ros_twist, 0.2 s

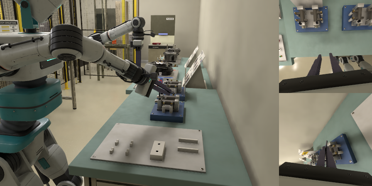R 633 87 985, 61 62 -50, -35 -36 -87, 5. L 469 420 1028, 0 0 -100, 0 -100 0, 34. Base. Camera 604 -969 1282, -9 96 -28, 100 9 0

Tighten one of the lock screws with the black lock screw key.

right_twist: {linear: {x: 0.006, y: -0.003, z: -0.013}, angular: {x: 0.00, y: 0.00, z: 0.00}}
right_gripper: {position: 0.000}
left_twist: {linear: {x: 0.000, y: 0.000, z: 0.000}, angular: {x: 0.00, y: 0.00, z: 0.00}}
left_gripper: {position: 0.034}
cmd_vel: {linear: {x: 0.000, y: 0.000}, angular: {z: 0.00}}
